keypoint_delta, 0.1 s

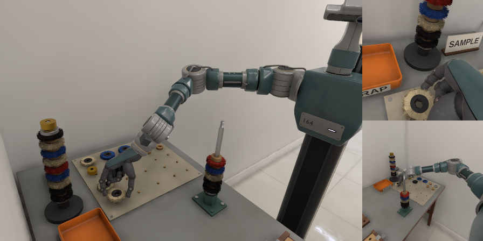R -154 496 525, 1 91 -42, -100 1 0, 34, tips 16 13 124, 15 80 125, 6 45 64, -10 42 57, -22 41 52. Base. Camera 535, 3 43 90, 100 -8 0

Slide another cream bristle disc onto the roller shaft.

R513454501485500499515500499t500508499i501492499m500500500r500500500l500500500 B500500500
